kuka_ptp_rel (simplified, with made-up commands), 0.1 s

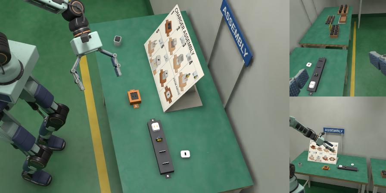R joints -34 -2 -13 128 -71 56 -73, 486 -60 381, 55 -63 -56, -70 -70 10, 138. Torso joints 380. Base. Camera 779 -770 1508, -9 52 -85, 97 24 4

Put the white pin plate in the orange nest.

PTP_REL {A1 8.40, A2 3.04, A3 6.87, A4 -1.92, A5 4.69, A6 -2.79, A7 2.48}
SET_torso({t1 0.8})
